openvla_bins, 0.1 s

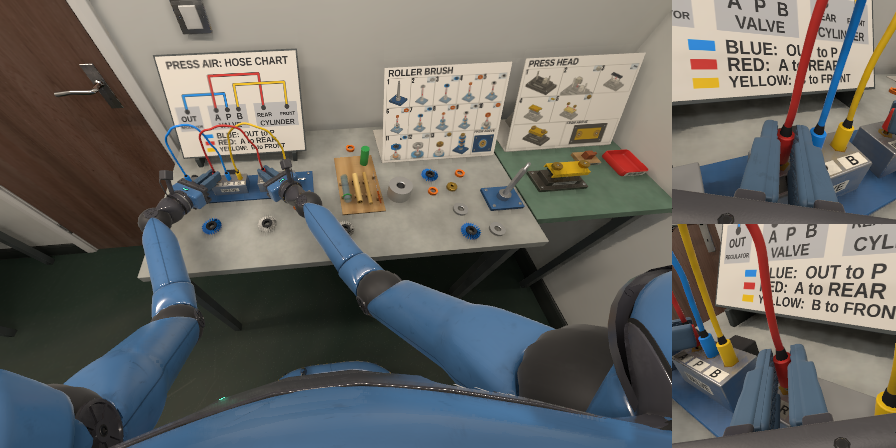R -228 -165 859, -69 -51 52, 72 -58 39, 13. L -385 -152 851, 40 -66 63, 91 34 -23, 13. Base. Camera 696, 0 -56 -83

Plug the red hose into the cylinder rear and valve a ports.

128 130 130 128 128 128 0 128 130 131 128 128 128 0 128 128 128
